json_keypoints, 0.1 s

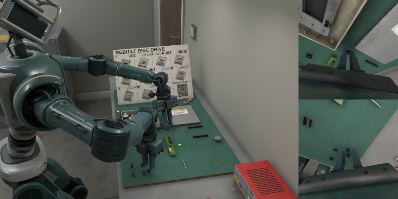R 345 -326 49, 0 0 -100, 34 -94 0, 22. L 563 -123 45, 0 -31 -95, 100 0 1, 11. Base. Camera -37 -1064 762, 42 78 -47, 87 -49 -3
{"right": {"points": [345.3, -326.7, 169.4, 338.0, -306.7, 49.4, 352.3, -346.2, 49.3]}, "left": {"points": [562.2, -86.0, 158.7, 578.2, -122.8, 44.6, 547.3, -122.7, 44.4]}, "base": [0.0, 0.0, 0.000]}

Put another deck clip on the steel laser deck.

{"right": {"points": [345.2, -326.6, 169.4, 338.0, -306.6, 49.5, 352.2, -346.1, 49.4]}, "left": {"points": [556.3, -67.0, 188.7, 565.4, -105.2, 74.5, 538.1, -102.0, 74.5]}}
